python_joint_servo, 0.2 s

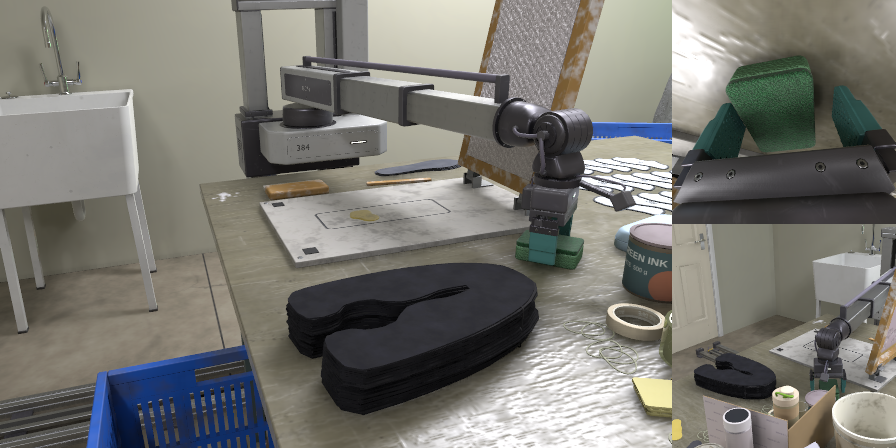R joints -12 236 236 0 -90 -28, 903 185 27, 0 0 -100, 65 -76 0, 94. Torso joints 500. Base. Camera 1616 -385 387, -90 26 -35, 29 96 -3
arm.servo_j([-0.214, 0.236, 0.236, -0.001, -1.570, -0.488])
arm.gripper.move(0.094)
torso.move(0.500)
base.move(0.000, 0.000, 0.000)

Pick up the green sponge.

arm.servo_j([-0.215, 0.236, 0.236, -0.001, -1.570, -0.487])
arm.gripper.move(0.054)
